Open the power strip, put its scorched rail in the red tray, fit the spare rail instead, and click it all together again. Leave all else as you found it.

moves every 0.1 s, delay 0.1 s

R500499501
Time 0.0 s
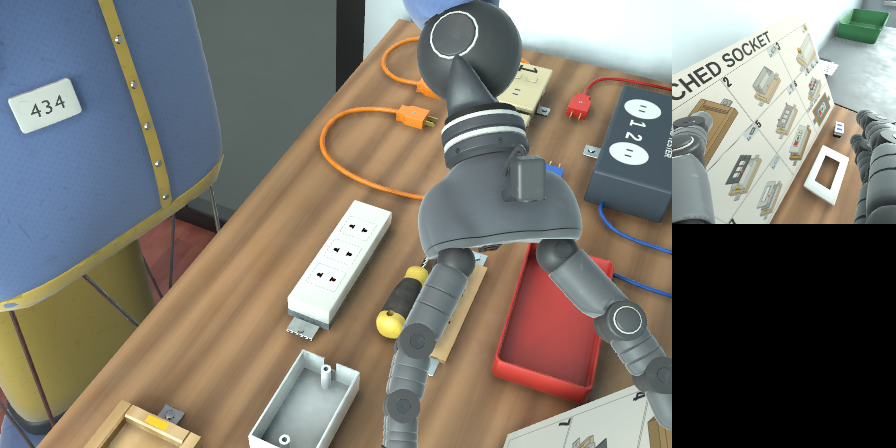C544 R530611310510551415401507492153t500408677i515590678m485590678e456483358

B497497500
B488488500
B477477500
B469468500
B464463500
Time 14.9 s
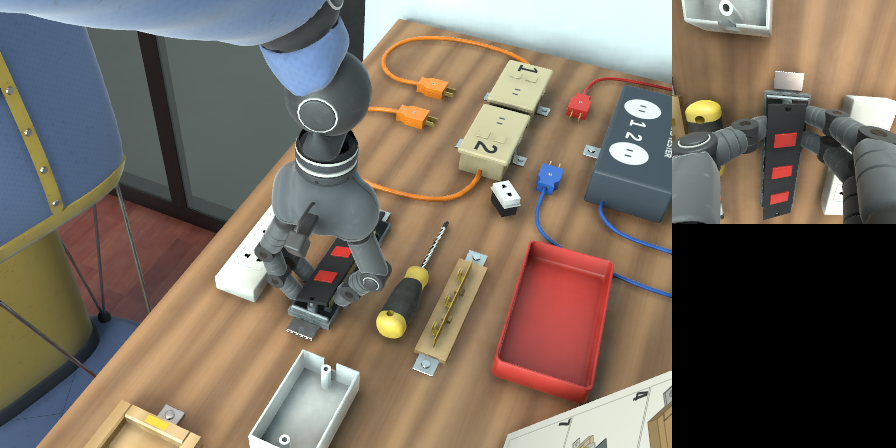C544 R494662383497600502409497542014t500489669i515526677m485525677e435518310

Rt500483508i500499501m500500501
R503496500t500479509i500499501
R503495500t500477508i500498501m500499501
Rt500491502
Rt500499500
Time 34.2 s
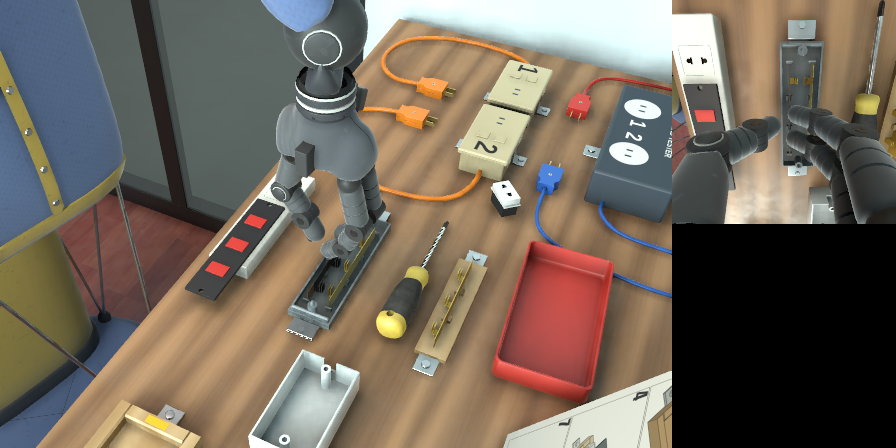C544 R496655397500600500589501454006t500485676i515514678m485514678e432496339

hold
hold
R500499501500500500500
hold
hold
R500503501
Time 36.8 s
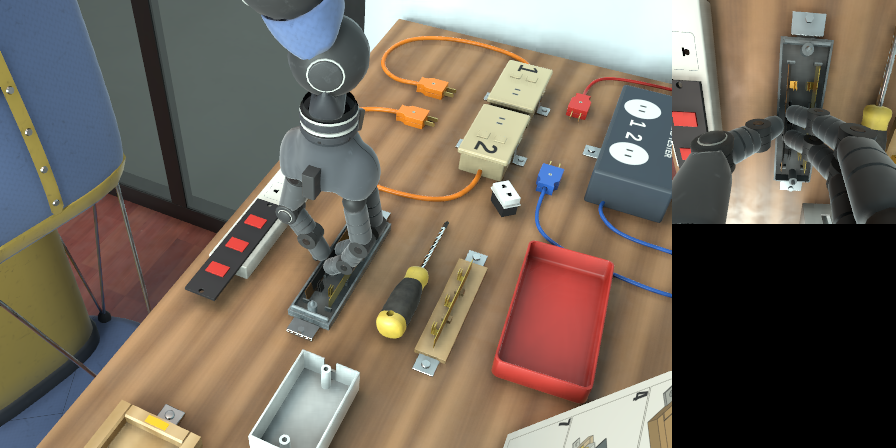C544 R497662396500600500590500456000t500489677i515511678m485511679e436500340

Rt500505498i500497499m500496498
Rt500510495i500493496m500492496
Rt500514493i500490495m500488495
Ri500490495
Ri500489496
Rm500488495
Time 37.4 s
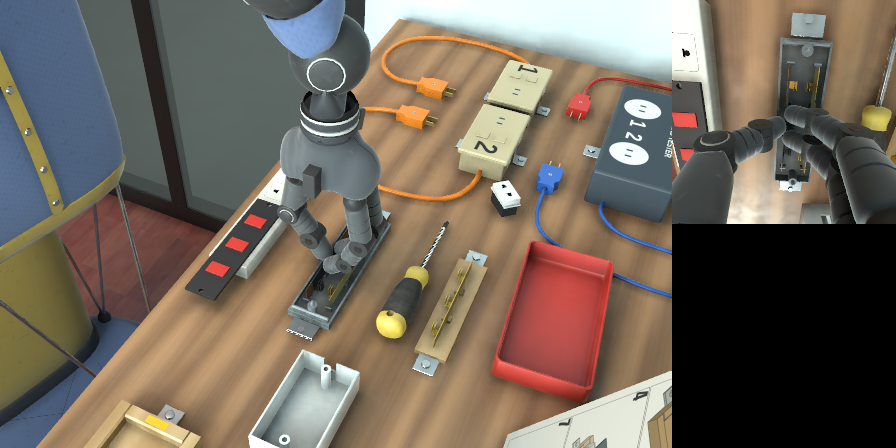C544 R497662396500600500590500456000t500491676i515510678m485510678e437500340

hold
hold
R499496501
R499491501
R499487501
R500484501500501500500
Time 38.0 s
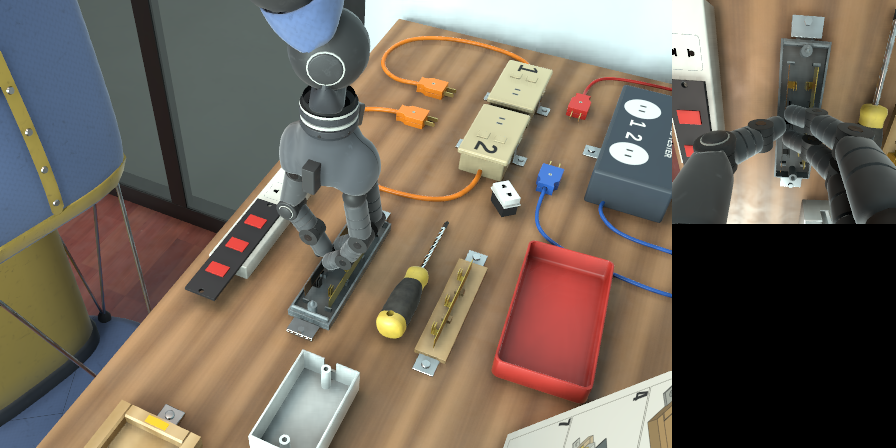C544 R496659396500600500590500456000t500491676i515510678m485509678e435499340

R504479500500505500500
R509477498501511499500
R517485494501523498500e496501489
R525495491501535496500e505511486
R531499490502542496500e510517483
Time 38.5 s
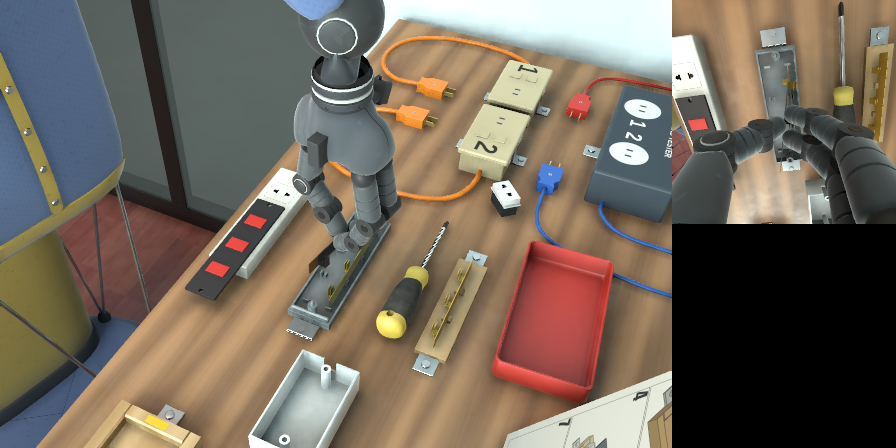C544 R502651394502600501575499434000t500491676i515510678m485509678e431497337

R533500489502545495500
R534500489501546495500
R534500490501546495500
R534500489502546494500
R534500489502546494500e515519496
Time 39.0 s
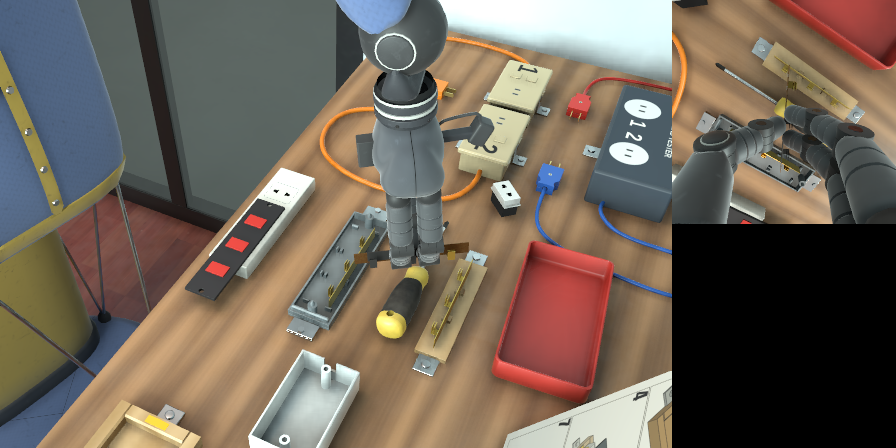C544 R523651387512599498489499401000t500491676i515510678m485509678e439509328

R533500489503546494500e515520496
R533500490505545493500e514524490
R534500488507545492500e512526485
R534500488508545492500e512526486
R534500489508545492500e512526489
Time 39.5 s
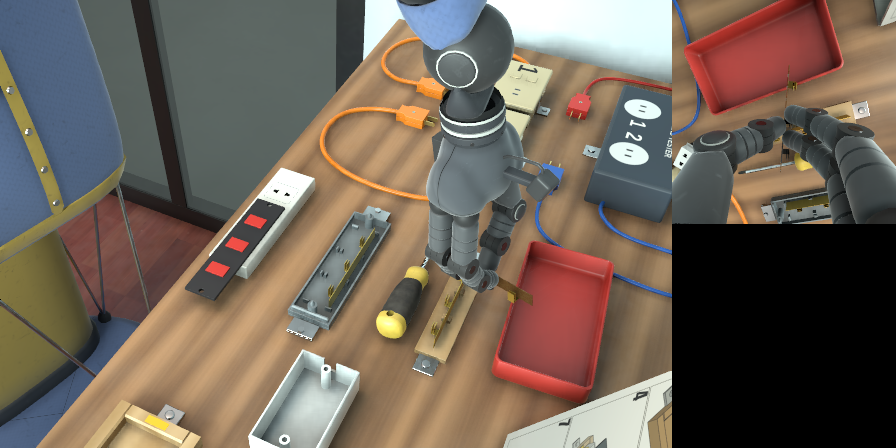C544 R540652380519598495422512438000t500491676i515510678m485509678e445519324

R533500489508545492500e513526492
R531500490507542492500e513525495
R529500491506538492500e513522499
R523500493505532494500e512519501
R518499495504525495500e510515502
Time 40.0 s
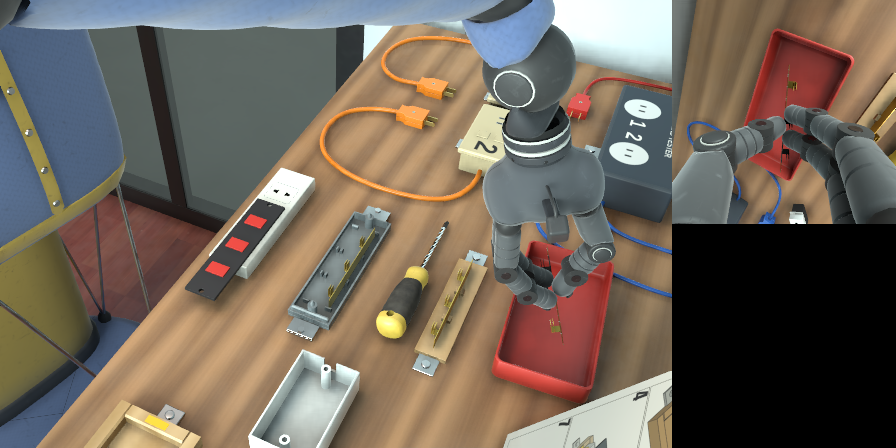C544 R559652374527596490406528519000t500491676i515510678m485509678e453533321

R512500498503516496500i500489495m500489496e507510502
R507499499501510498500
hold
R500499501500501499500
hold
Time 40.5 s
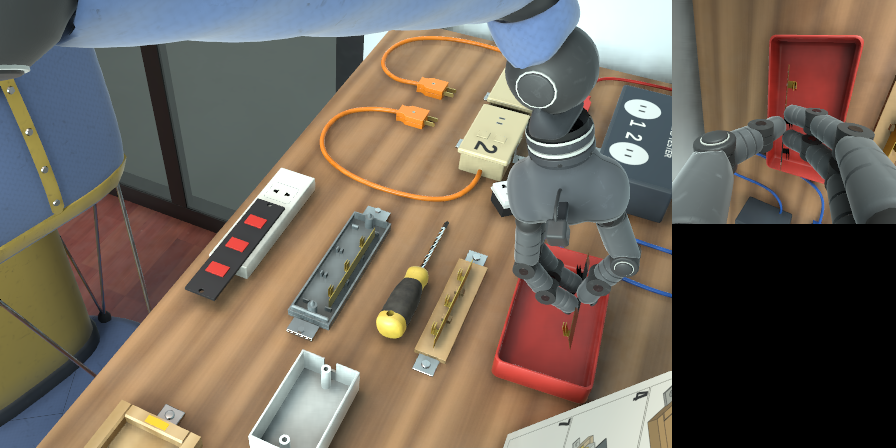C544 R563653373529595488412531536000t500491676i515509678m485509678e454536322

hold
R500503500
R499509500
R499515500
R499517500
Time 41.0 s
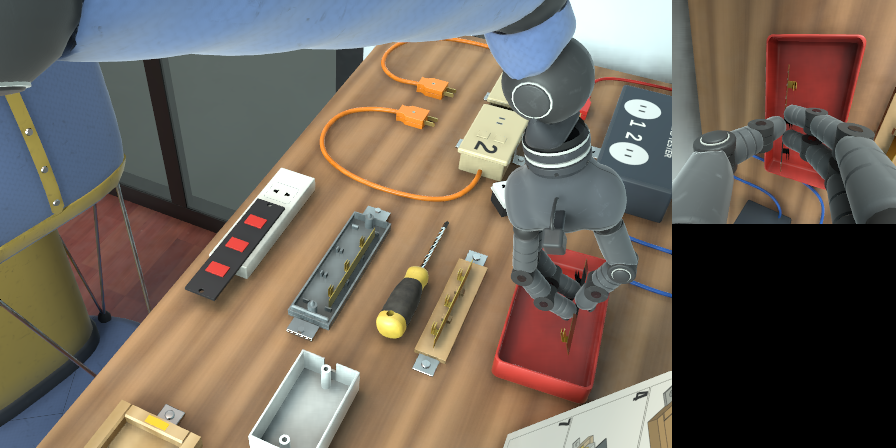C544 R562657372529595488412531536000t500491676i515509678m485509678e455538321

R499514500
R499509501
R499504501
hold
hold
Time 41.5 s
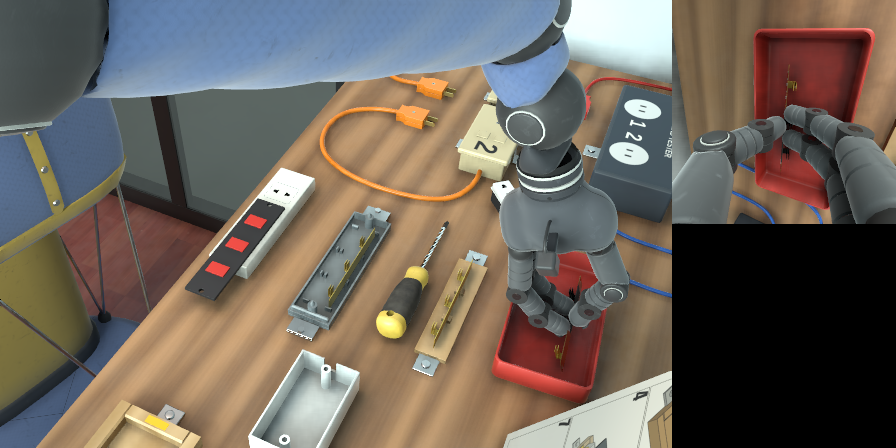C544 R562662372529595488412531536000t500491676i515509678m485509678e456541320

hold
hold
hold
R499499502
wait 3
Rt500506498i500494498m500494498
Rt500501500i500499500m500499500
Rt500499500i500502500m500501500
Rt500498499i500503499m500503499
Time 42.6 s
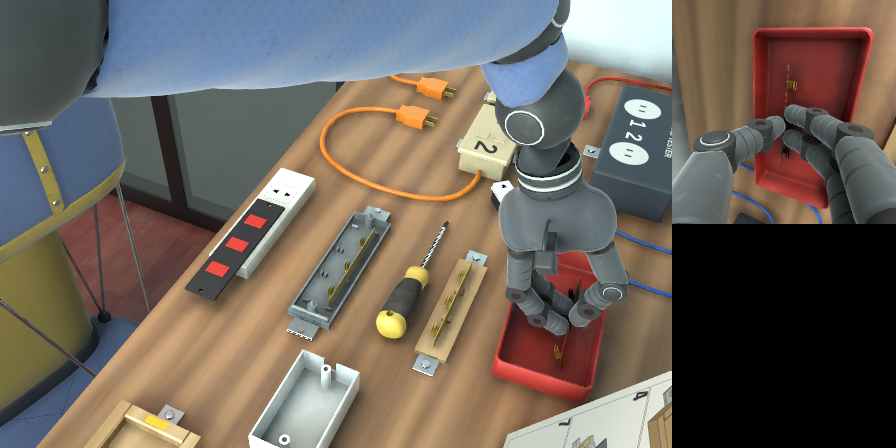C544 R562662372529595488412531536000t500489677i515511678m485510679e456541321

Rt500497499i500504499m500504499
Rt500494500i500505500m500506500
hold
hold
Rm500501500
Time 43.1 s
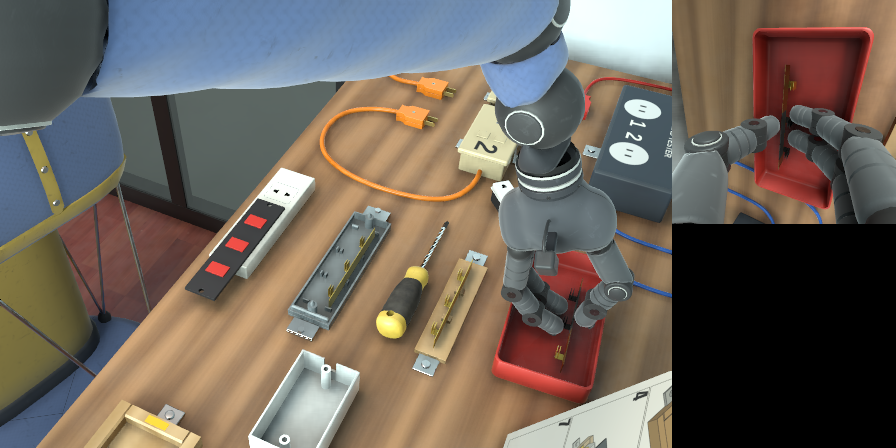C544 R562662372529595488412531536012t500482677i515516678m485517678e456541321

Rt500499500
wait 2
R500494501
R499488501
R497479501500500501500
R492474502501500502500
R477481506503501506500
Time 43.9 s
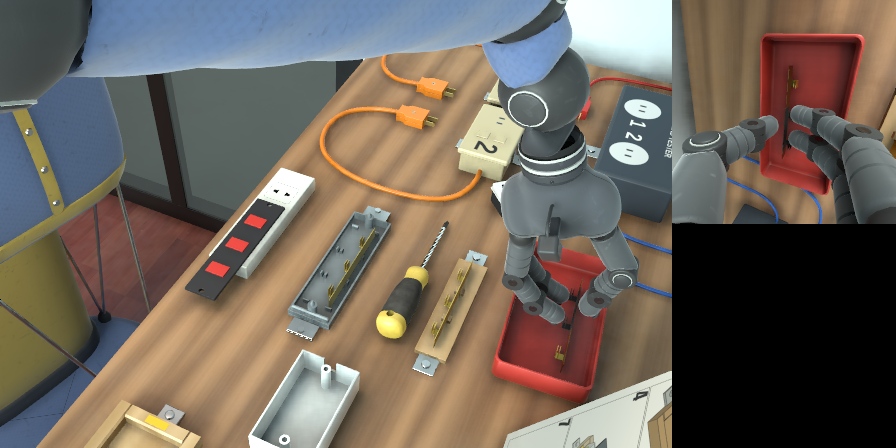C544 R561655372528595489412530536012t500482677i515516678m485517678e455538321

R462494509504503510500e493495494
R456501510505503513500e495499493
R456502511506503513500
R461502510505503512500
R467503508504502510500
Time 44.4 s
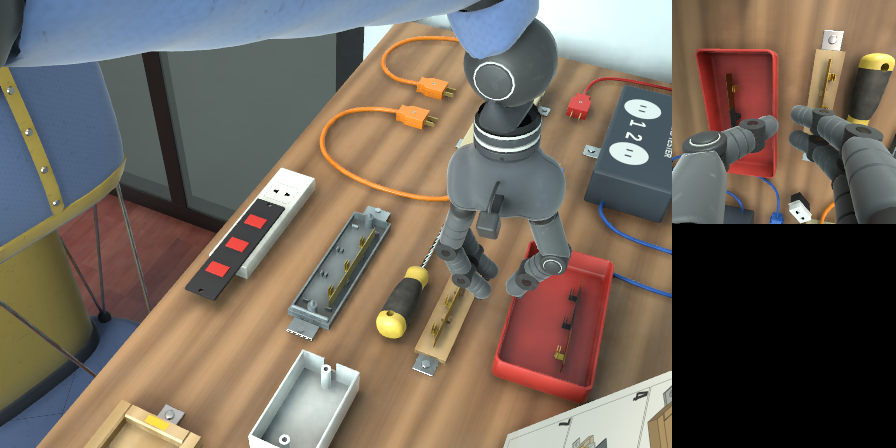C544 R538653378508600497410509542012t500482677i515517678m485517678e450535315

R477502506503501508500
R486501504502501505500
R493500503
hold
R500499501500500501500
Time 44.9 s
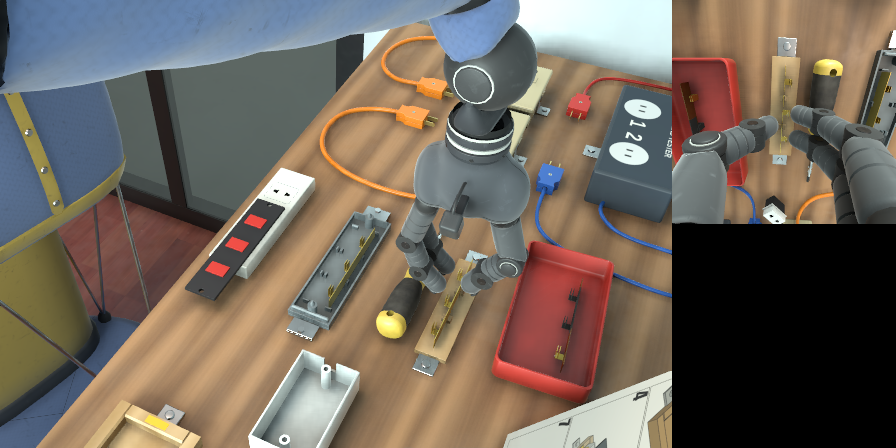C544 R531654379501600500410501544012t500482677i515517678m485517678e449537312

hold
hold
R500503501
R501507501
R501512501
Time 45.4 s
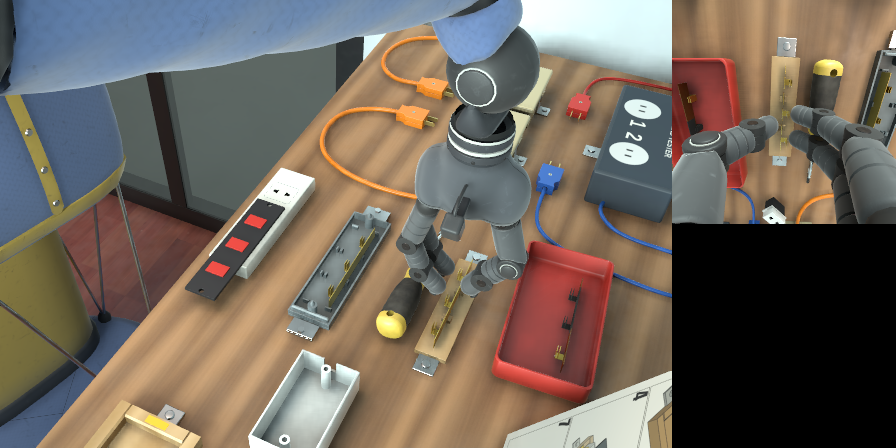C544 R531656379500600500410500544012t500482677i515517678m485517678e450538313

R501515501
R501514501
R500509501
hold
hold
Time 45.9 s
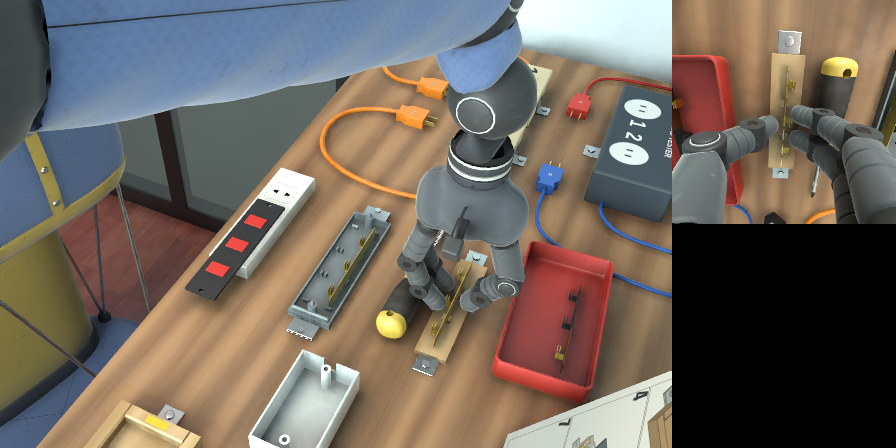C544 R532662379500600500410500544012t500482677i515517678m485517678e452542312

R500499501
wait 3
Rt500505500i500495500m500494500
R499499501
Rt500505500i500495500m500494500
Rt500505500i500495500m500494500
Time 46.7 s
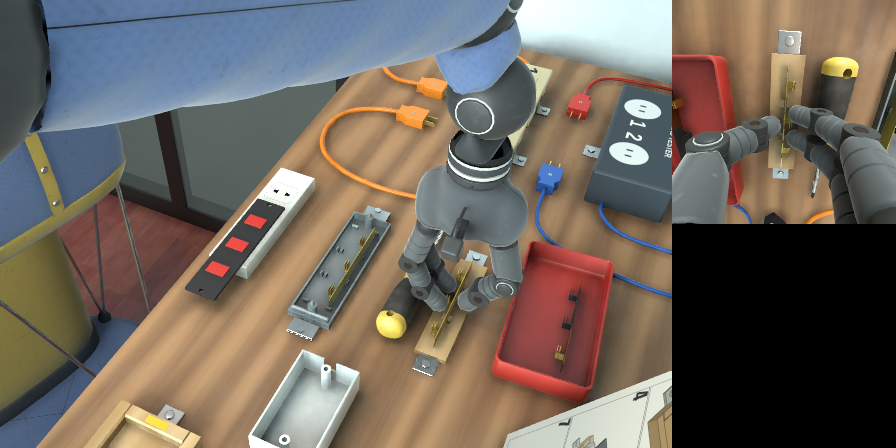C544 R532662379500600500410500544004t500486677i515513678m485512678e452542312

Rt500505500i500495500
Rt500502499i500499499m500498499
Rt500507496i500496497m500494496
Rt500512494i500491496m500490495
Rt500513494i500490496m500489495
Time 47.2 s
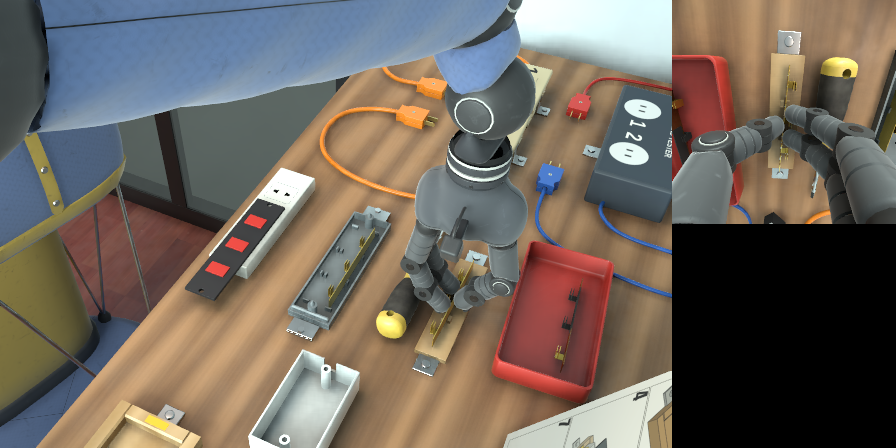C544 R532662379500600500410500544000t500489676i515510678m485509678e452542312

hold
hold
R500495501
R500490501i500490496e499493504
R499483501
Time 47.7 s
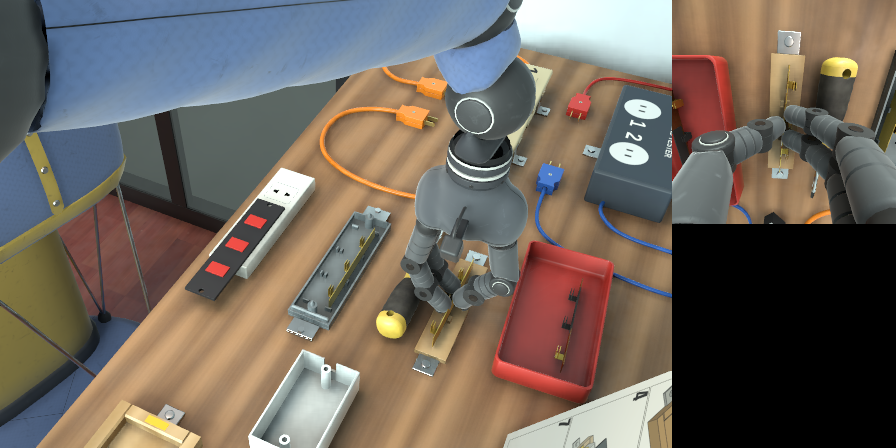C544 R532661379500600500410500544000t500490676i515509677m485508678e451540313

R498477501500498500500
R494479503500487501500
R490485506500474501500
R486492508500464500500
R484497509499458500500e492481506
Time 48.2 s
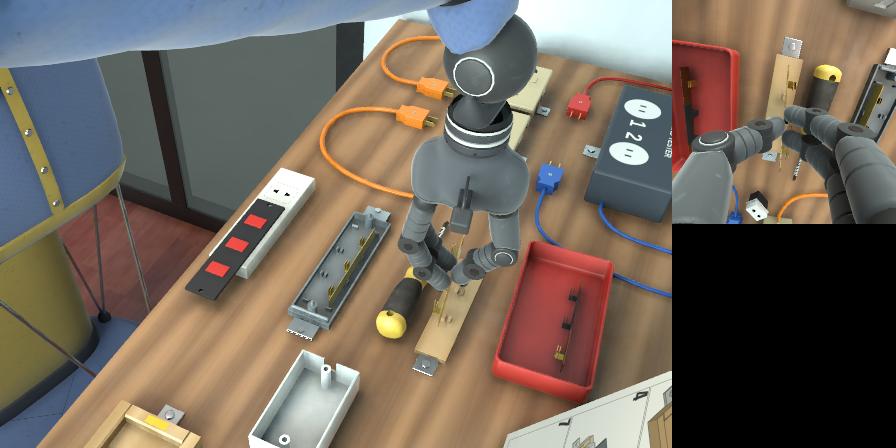C544 R529652381500600500402500518000t500490676i515509677m485508678e447531314

R483499509499454500500e492480508
R483499510500453500500e492482506
R482499510500453500500e492484505
R482498510500453500500e492483506
R482499510500454501500e492483508
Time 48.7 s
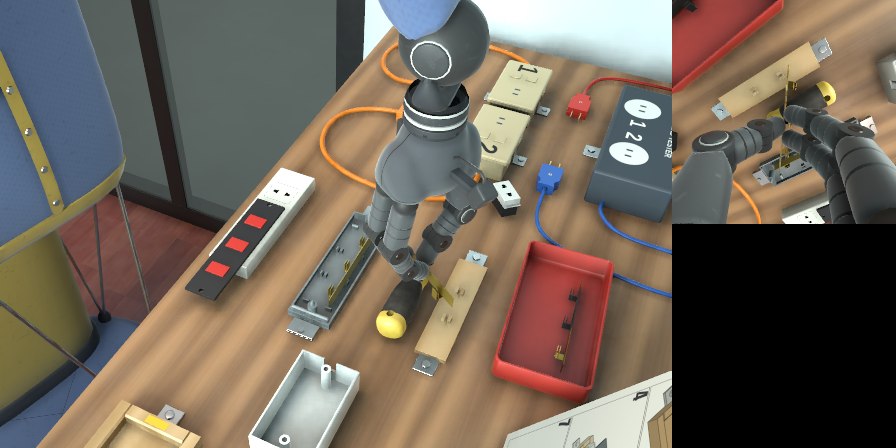C544 R519651385500600499424500435000t500490676i515509677m485508678e443520319

R482499510500453501500e492483508
R482499510500453500500e491484508
R482499509500453500500e491483509
R482499509500453500500e491484510
R483499510500454500500e492484510
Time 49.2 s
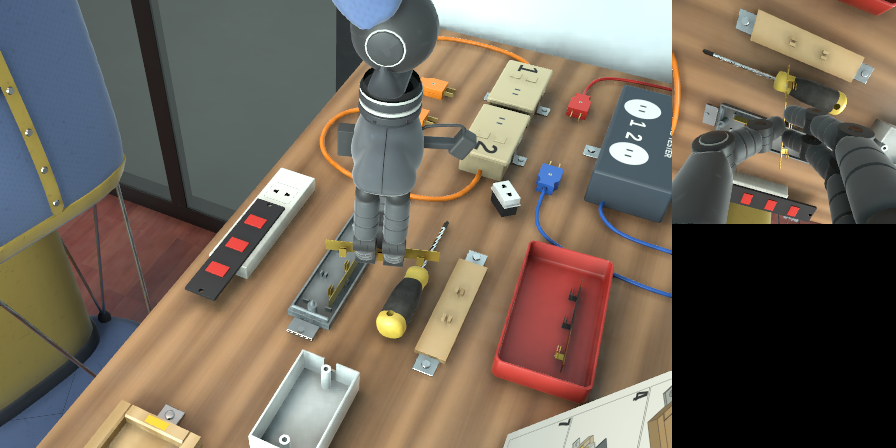C544 R510652390500600499494499400000t500490676i515509677m485508678e439512324

R482499510500453501500e492485510
R482499509500453501500e492485511
R484499508500457500500e492486510
R486500508500462500500e494489509
R489508506500472501500e501498506
